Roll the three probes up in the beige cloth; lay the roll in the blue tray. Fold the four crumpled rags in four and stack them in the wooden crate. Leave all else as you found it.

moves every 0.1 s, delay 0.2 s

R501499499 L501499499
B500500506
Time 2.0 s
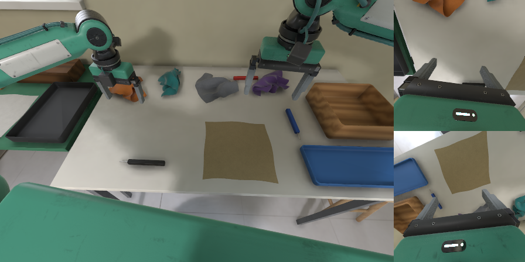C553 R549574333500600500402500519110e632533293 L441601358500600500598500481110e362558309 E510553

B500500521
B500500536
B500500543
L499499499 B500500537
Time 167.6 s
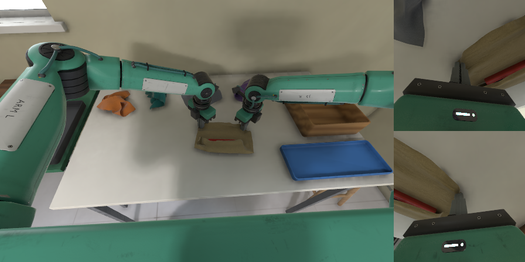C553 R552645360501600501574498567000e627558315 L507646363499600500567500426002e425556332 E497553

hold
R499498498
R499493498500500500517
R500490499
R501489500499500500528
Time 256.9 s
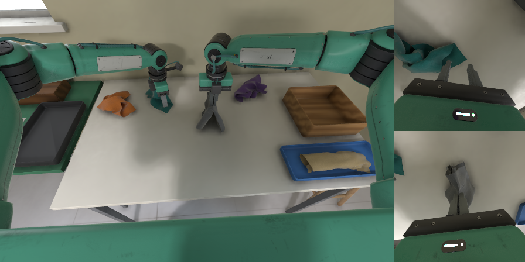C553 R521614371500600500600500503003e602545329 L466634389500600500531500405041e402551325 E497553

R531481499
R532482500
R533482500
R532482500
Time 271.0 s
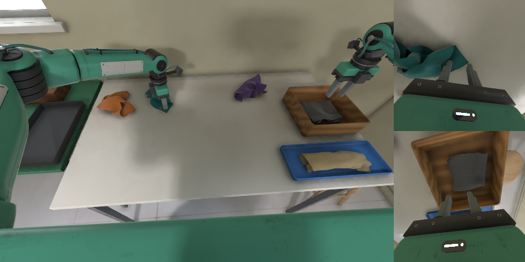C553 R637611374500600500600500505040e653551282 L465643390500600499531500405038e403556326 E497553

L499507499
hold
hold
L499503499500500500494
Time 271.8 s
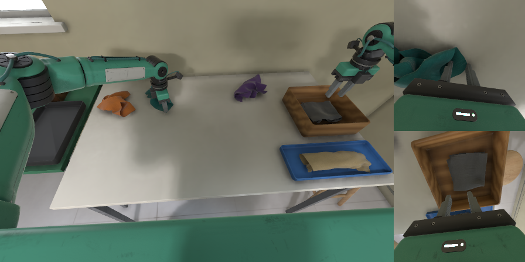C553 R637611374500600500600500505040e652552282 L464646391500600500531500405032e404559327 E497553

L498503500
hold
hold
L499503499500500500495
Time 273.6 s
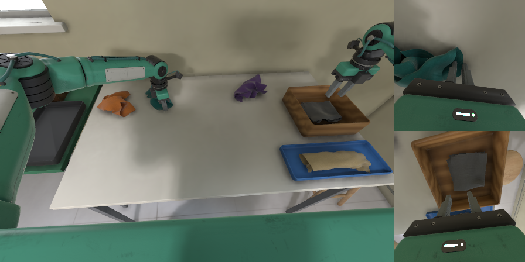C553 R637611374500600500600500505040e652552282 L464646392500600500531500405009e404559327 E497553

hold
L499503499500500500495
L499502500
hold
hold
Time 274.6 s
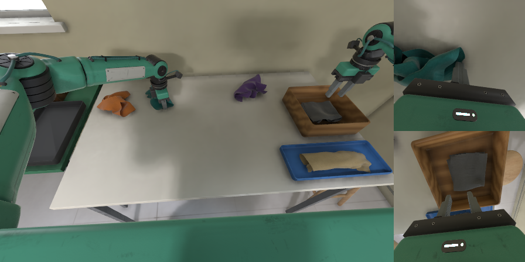C553 R637611374500600500600500505040e653551282 L464645392500600500531500405000e404559327 E497553

hold
hold
hold
L499499499500500500513
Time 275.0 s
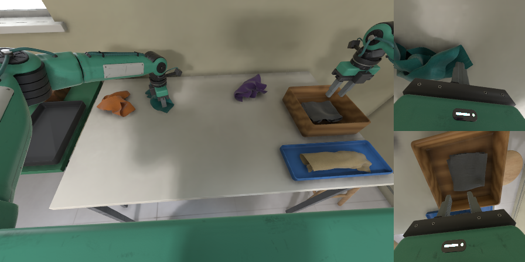C553 R637611374500600500600500505040e653551282 L464643392500600500531500405000e404556327 E497553

L500499499500500500525
hold
L500499499500500500513
hold
L499501499
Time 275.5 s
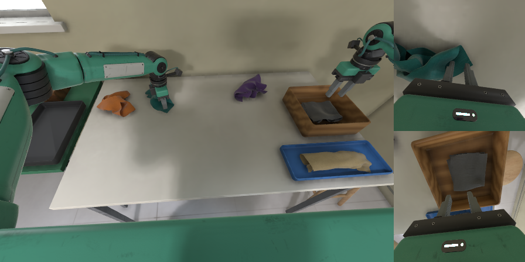C553 R637611374500600500600500505040e653551282 L464643392500600500531500405038e404556327 E497553

L499507499
L499513499
L499510499
hold
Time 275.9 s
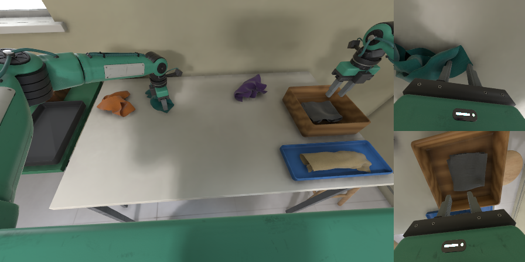C553 R637611374500600500600500505040e653551282 L464645392500600500531500405038e404558327 E497553

L499503498
hold
hold
L499503498500500500494
hold
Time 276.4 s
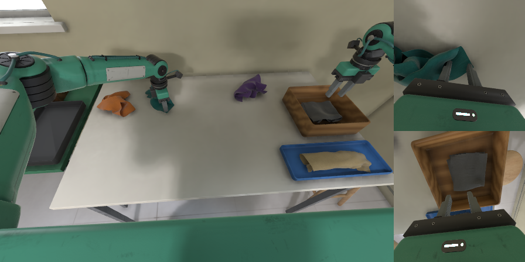C553 R637611374500600500600500505040e652551282 L464646392500600500531500405037e404559327 E497553

hold
L499503499
L499503499501500500496
hold
hold
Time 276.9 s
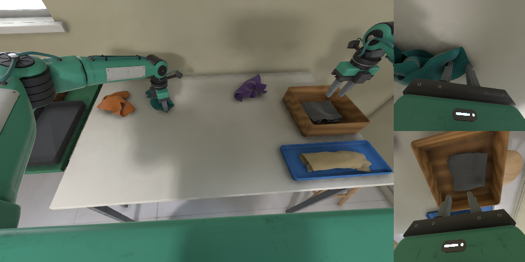C553 R637611374500600500600500505040e652551282 L464646393500600500531500405028e404559327 E497553

hold
L499503499500500500494
hold
hold
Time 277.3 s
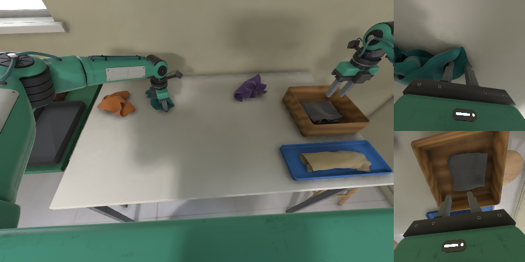C553 R637611374500600500600500505040e652551282 L464646393500600500531500405022e404559327 E497553

hold
L498503499500500500495
hold
hold
L499503498
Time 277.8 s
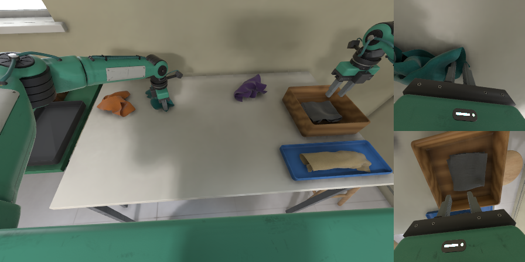C553 R637611374500600500600500505040e652551282 L464646393500600500531499405018e404559327 E497553

hold
hold
L499503498500500500495
hold
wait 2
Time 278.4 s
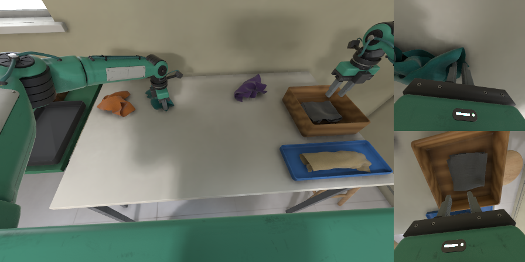C553 R637611374500600500600500505040e652551282 L464646392500600500531500405013e404559327 E497553

L498503499500500500496
hold
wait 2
L499503498501500500495
L499502498
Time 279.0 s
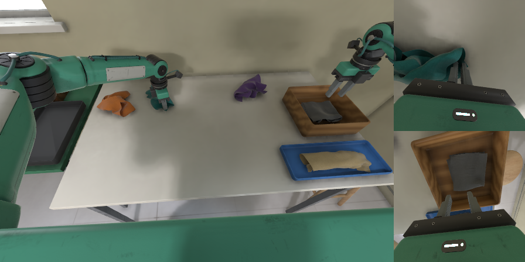C553 R637611374500600500600500505040e652551282 L464646393500600500531500405008e404559327 E497553

hold
hold
hold
hold
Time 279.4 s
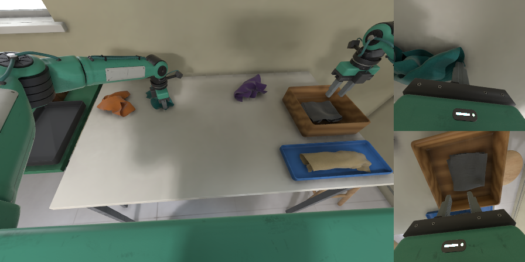C553 R637611374500600500600500505040e652551282 L464646392500600501531500405000e404559327 E497553

hold
hold
L499498499499500500510
L499495499499500500526
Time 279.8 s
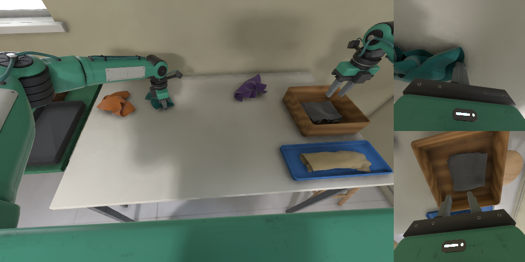C553 R637611374500600500600500505040e652551282 L464646392500600501531501405000e404558327 E497553

L499495499
L499496499500500500516
hold
L499499500499500500500
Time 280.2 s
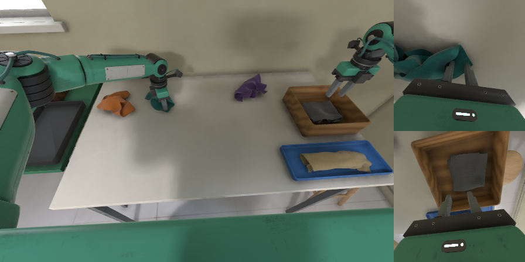C553 R637611374500600500600500505040e653551282 L464645392500600500531500405042e404558327 E497553

L499505500
L499510499
L499508499
hold
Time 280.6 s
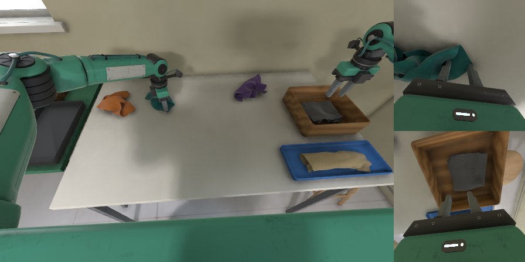C553 R637611374500600500600500505040e653551282 L464646393500600499531499405042e405559327 E497553

hold
hold
L498506499500499500494
L498506500500499499490
L497506501
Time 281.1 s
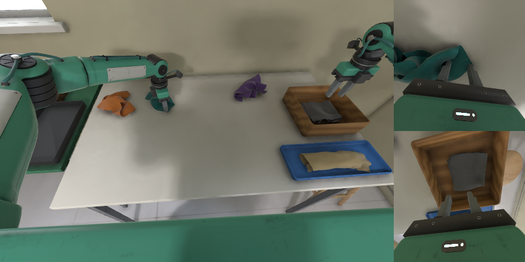C553 R637611375500600500600500505040e652552283 L464646393500600499531499405041e405559327 E497553

L497506501500500500494
L497506502
L498506501500500500496
L497506501
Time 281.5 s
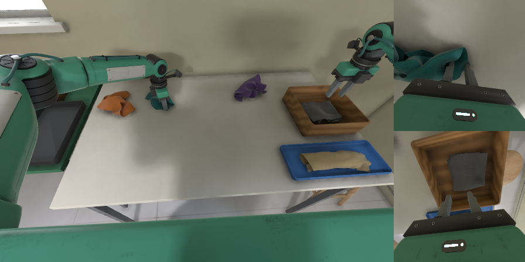C553 R637611375500600500600500505040e652551283 L464646394500600499531499405026e405560328 E497553

L497506501500500500495
L497506502
hold
L498506501
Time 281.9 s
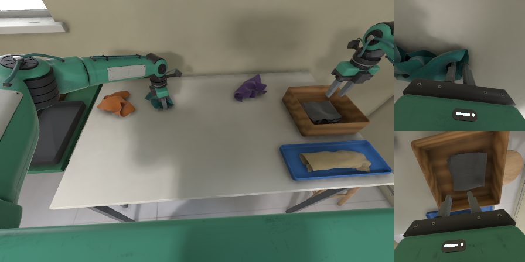C553 R637611375500600500600500505040e652551283 L464646395500600499531499405018e406560328 E497553

L498506500
hold
hold
hold
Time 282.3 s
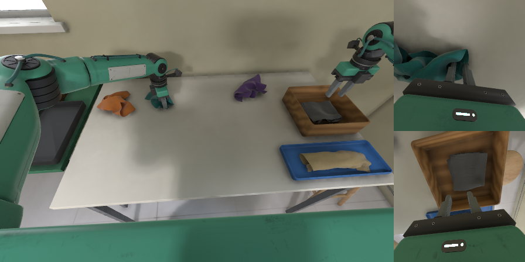C553 R636611375500600500600500505040e652551283 L463646396500600499531499405018e406560328 E497553

L498506500500500500495
L497506501500500500491
L497505501
L497505501500500500495e504502501
L497505502e506500502
L497504502e505504502
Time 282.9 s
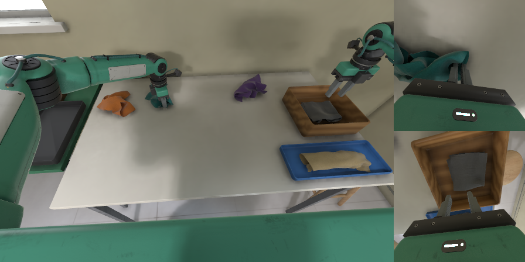C553 R636611375500600500600500505040e652551283 L463646396501600499531499405002e406560328 E497553

Re498497503 L498504501e504504500
Le503505501
hold
hold
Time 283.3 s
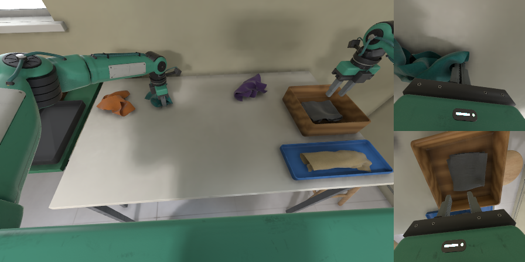C553 R637610374500600500600500505040e652550282 L463646397500600499531499405002e407560328 E497553

hold
R486499496500493500500 L500493497500501500500
R473500492500486500500 L502481495501502500500
R468500489500482500500 L504471494501502500500
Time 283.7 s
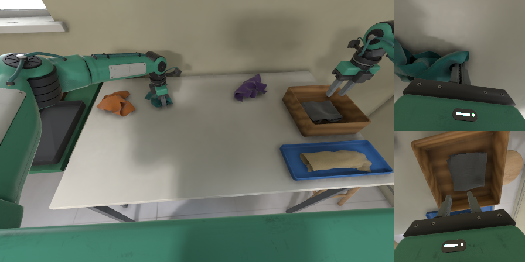C553 R635610374500600500600500508040e652550282 L463645397500600499531499405002e407559328 E497553

R469499488500482500500 L504467492501502500500e498480499
R469499489500482500500 L506464490500503500500
R469500490500482500500 L508462490500503500500
R468501490500482500500e497498506 L509461488500503500500
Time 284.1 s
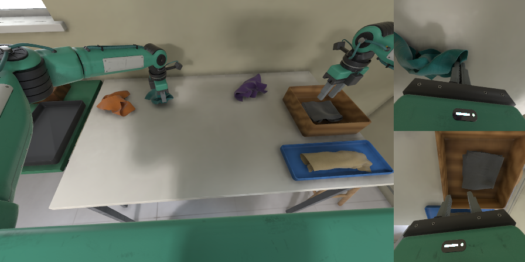C553 R623610370500600500595500531040e653551282 L465634394500600500528500404002e404551326 E497553

R468500490500483500500e496495507 L510460487500504500500
R468499490500483500500 L510459487500504500500
R469500490500482500500 L509459487500504500500
R469500490500482500500 L510458487500504500500e502479497
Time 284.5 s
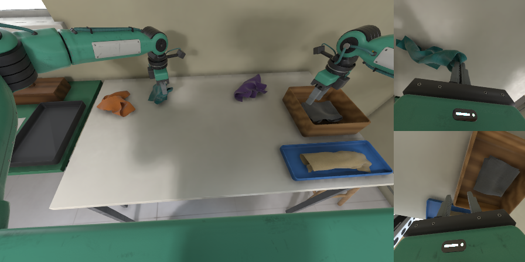C553 R610611367500600500584500554040e652550284 L469618390500600500523500403002e403542325 E497553

R469500489500482501500 L510459487499504500500e504479497
R469500490500482501500 L510459487499503500500e505480497
R469500490500483500500 L510460487500503500500e504481496
R468499490500483500500 L510459487500504499500e504482496
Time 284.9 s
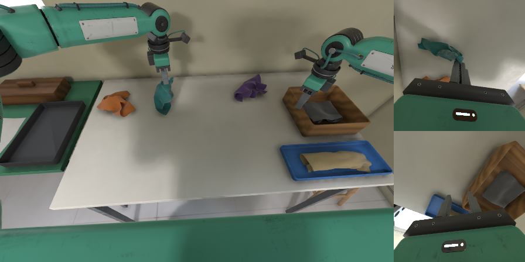C553 R596612362500600500564500577040e650549287 L474599384500600500517500401002e403533323 E497553

R468500489500482500500 L509458487500504499500e505482496
R469500490500482500500 L509459486500504500500e507482496
R469500490500483500500 L510459486500504500500e508482496
R469500490500483500500 L510459487500504500500e509482496
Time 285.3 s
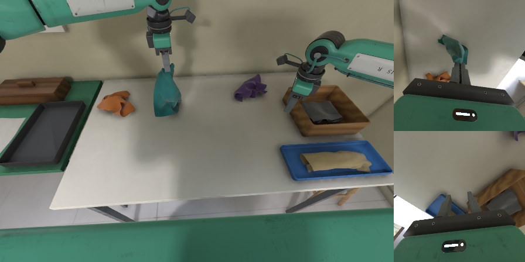C553 R583612359500600500542500591040e647548292 L478581379500600500512500401002e404524320 E497553

R469500490500482500500 L510459487500503500500e509482496
R468500489500482500500 L510459487500503500500e510483496
R470500490500484501500 L509462488500503500500e510485496
R481500494500490501500 L505475492500503500500e508491498
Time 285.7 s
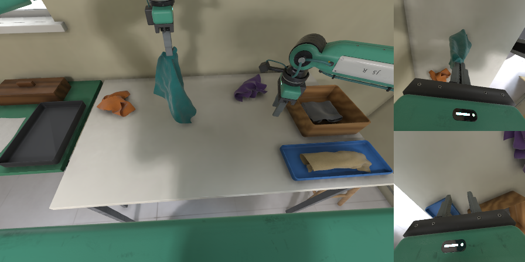C553 R571613355500600500520500598040e642547298 L482567375500600500507500400002e407516318 E497553

hold
R499499499
hold
hold
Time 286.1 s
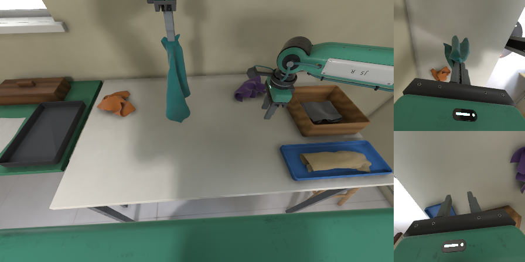C553 R565613354500600500508500600040e641547300 L485558372500600500504500400002e409513317 E497553

hold
L498499498
hold
L498499498
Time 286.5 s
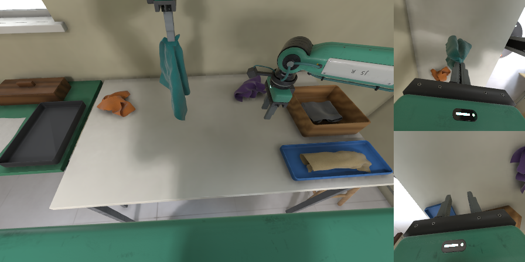C553 R565613354499600500508500600040e641547300 L484558372500600500504500400002e409513317 E497553

hold
hold
hold
hold
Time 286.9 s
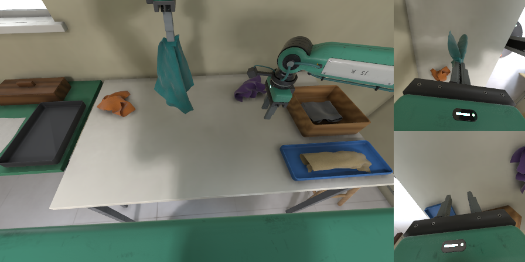C553 R565613354499600500509500600040e641547300 L484558372500600500504500400002e408513317 E497553

hold
hold
hold
hold
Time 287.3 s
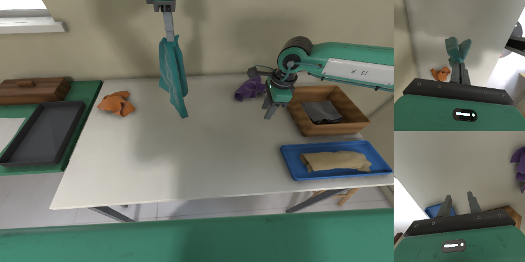C553 R565613354499600500509500600040e641547300 L484558372500600500504500400002e408513317 E497553

hold
hold
hold
hold
